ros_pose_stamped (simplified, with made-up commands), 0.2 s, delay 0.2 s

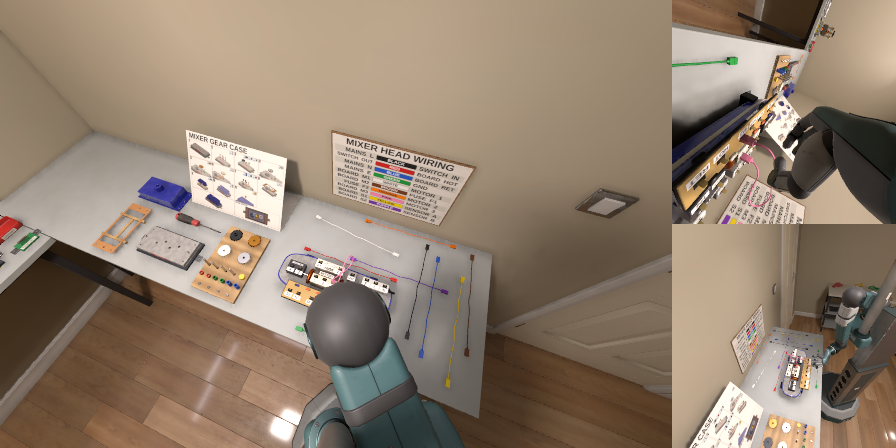R -39 451 159, 36 85 -37, -92 39 0, 8, tips 18 31 107, 18 63 108, 6 43 74. Base. Head 82 58. Camera -51 242 930, 7 52 -85, 99 -14 0
pose: {position: {x: -0.0389, y: 0.4508, z: 0.1585}, orientation: {x: -0.455, y: 0.692, z: 0.311, w: 0.467}}
gripper: {position: 0.0078}
thumb: {thumb_x: 0.0177, thumb_y: 0.0305, thumb_z: 0.1067}
index: {index_x: 0.0178, index_y: 0.0634, index_z: 0.1076}
middle: {middle_x: 0.0065, middle_y: 0.0432, middle_z: 0.0740}
base: {forward: 0.0000, left: 0.0000, turn_left: 0.000}
head: {pan: 1.432, tilt: 1.014}

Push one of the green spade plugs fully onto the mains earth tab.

pose: {position: {x: -0.0245, y: 0.4543, z: 0.1728}, orientation: {x: -0.442, y: 0.730, z: 0.283, w: 0.437}}
thumb: {thumb_x: 0.0178, thumb_y: 0.0302, thumb_z: 0.1066}
index: {index_x: 0.0178, index_y: 0.0639, index_z: 0.1075}
middle: {middle_x: 0.0057, middle_y: 0.0435, middle_z: 0.0744}
